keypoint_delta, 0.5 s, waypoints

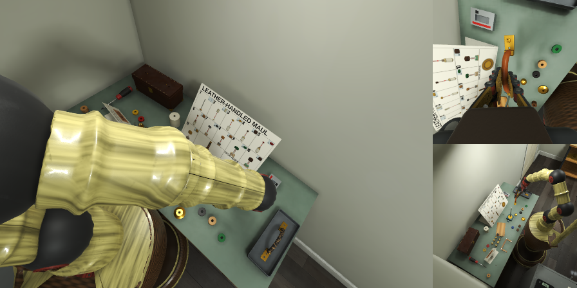R 155 680 206, 4 95 31, -39 30 -87, 13. Base. Camera 886, 10 87 49, 99 -12 0

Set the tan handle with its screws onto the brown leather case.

R434382660488512468497500490
